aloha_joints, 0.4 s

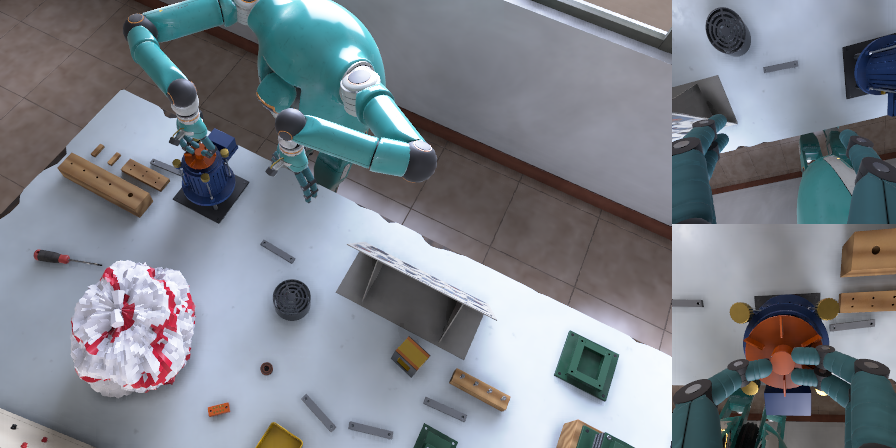R joints 93 44 -64 108 -90 93 -24, 421 -37 220, 6 7 -100, 31 -95 -5, 18, tips 0 -20 129, 12 15 130, -12 14 129. L joints 102 93 -65 131 -64 94 -27, 319 264 316, 0 -1 -100, 0 -100 1, 125, tips 0 71 145, 12 -70 147, -12 -70 146. Torso joints 470. Base. Camera 801 858 1529, -35 -31 -89, -72 70 4
[1.777, 1.631, -1.128, 2.288, -1.114, 1.634, -0.466, 0.99, 0.000, 0.071, 0.145, 0.012, -0.070, 0.147, -0.012, -0.070, 0.146, 1.630, 0.767, -1.112, 1.884, -1.579, 1.617, -0.424, 0.14, 0.000, -0.020, 0.129, 0.012, 0.015, 0.130, -0.012, 0.014, 0.129, 0.470, 0.000, 0.000, 0.000]

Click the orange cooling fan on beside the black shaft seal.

[1.782, 1.634, -1.124, 2.290, -1.111, 1.636, -0.466, 0.99, 0.000, 0.071, 0.145, 0.012, -0.070, 0.147, -0.012, -0.070, 0.146, 1.639, 0.765, -1.112, 1.882, -1.568, 1.627, -0.422, 0.02, 0.000, -0.003, 0.120, 0.012, 0.002, 0.124, -0.012, 0.002, 0.123, 0.469, 0.000, 0.000, 0.000]
